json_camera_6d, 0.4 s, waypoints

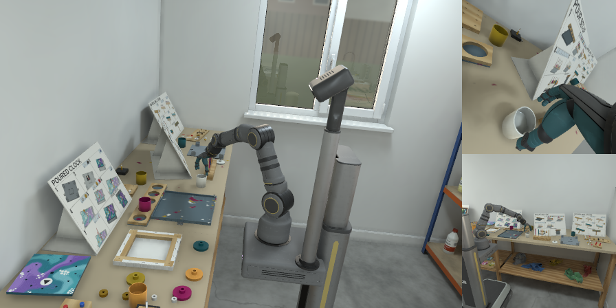R -145 82 1851, -9 94 34, -63 -32 71, 72, tips 12 -3 104, 18 81 106, 3 82 106. Base. Camera 1625, 9 -94 -34
{"arm": {"position": [-0.145, 0.082, 1.851], "rotation": [-0.775, 0.152, -0.613, -0.626, -0.320, 0.711], "gripper": 0.072, "thumb": [0.012, -0.003, 0.104], "index": [0.018, 0.081, 0.106], "middle": [0.003, 0.082, 0.106]}, "base": [0.000, 0.000, 0.000]}

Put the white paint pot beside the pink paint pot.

{"arm": {"position": [-0.150, 0.126, 1.864], "rotation": [-0.768, 0.147, -0.623, -0.633, -0.319, 0.705], "gripper": 0.073, "thumb": [0.012, -0.004, 0.104], "index": [0.018, 0.081, 0.105], "middle": [0.003, 0.082, 0.106]}, "base": [0.000, 0.000, 0.000]}
